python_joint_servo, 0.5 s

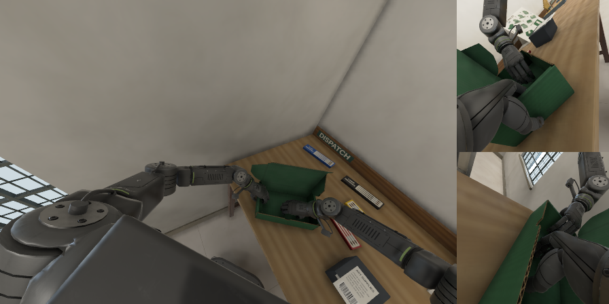R joints 49 40 -91 76 109 -36 -85, 448 -136 15, 10 3 -99, -8 100 2, 47, tips 13 9 104, 17 67 105, 3 70 105, -10 71 102, -23 73 92. L joints 41 27 -78 75 88 -36 -56, 451 16 26, 2 -11 -99, -13 98 -11, 24, tips 13 -23 104, 18 -60 105, 4 -59 105, -11 -58 103, -23 -55 92. Torso joints 865. Base. Head 24 49. Camera 120 30 731, 60 26 -76, 40 -92 0
right.servo_j([0.856, 0.693, -1.582, 1.322, 1.900, -0.632, -1.491])
right.gripper.move(0.047)
right.move_thumb(0.013, 0.009, 0.104)
right.move_index(0.017, 0.067, 0.105)
right.move_middle(0.003, 0.070, 0.105)
right.move_ring(-0.010, 0.071, 0.102)
right.move_little(-0.023, 0.073, 0.092)
left.servo_j([0.718, 0.471, -1.354, 1.306, 1.537, -0.629, -0.984])
left.gripper.move(0.024)
left.move_thumb(0.013, -0.023, 0.104)
left.move_index(0.018, -0.060, 0.105)
left.move_middle(0.004, -0.059, 0.105)
left.move_ring(-0.011, -0.058, 0.103)
left.move_little(-0.023, -0.055, 0.092)
torso.move(0.865)
base.move(0.000, 0.000, 0.000)
head.move(0.411, 0.864)

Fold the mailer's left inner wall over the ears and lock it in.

right.servo_j([0.835, 0.680, -1.565, 1.289, 1.926, -0.640, -1.536])
right.gripper.move(0.048)
right.move_thumb(0.013, 0.010, 0.104)
right.move_index(0.018, 0.070, 0.105)
left.servo_j([0.711, 0.470, -1.352, 1.288, 1.548, -0.632, -1.004])
left.gripper.move(0.021)
left.move_thumb(0.013, -0.029, 0.105)
left.move_index(0.018, -0.063, 0.105)
left.move_middle(0.004, -0.061, 0.105)
left.move_ring(-0.011, -0.058, 0.102)
torso.move(0.864)
